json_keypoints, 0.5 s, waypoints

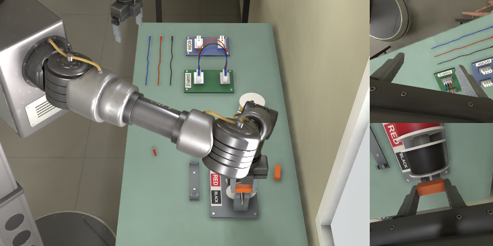R 391 -525 119, 0 0 -100, 72 -69 0, 47. L 523 122 242, 0 0 -100, 98 21 0, 100. Base. Camera -338 -1051 1358, 47 49 -74, 72 -69 0
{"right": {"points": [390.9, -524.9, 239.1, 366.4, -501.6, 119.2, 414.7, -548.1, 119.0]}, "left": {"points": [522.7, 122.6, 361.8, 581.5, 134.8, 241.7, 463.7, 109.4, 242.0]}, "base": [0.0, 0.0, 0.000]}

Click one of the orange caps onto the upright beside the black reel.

{"right": {"points": [394.5, -522.6, 229.3, 373.5, -502.9, 109.3, 414.9, -542.8, 109.3]}, "left": {"points": [522.6, 123.3, 361.7, 581.4, 135.5, 241.6, 463.6, 110.1, 241.8]}}
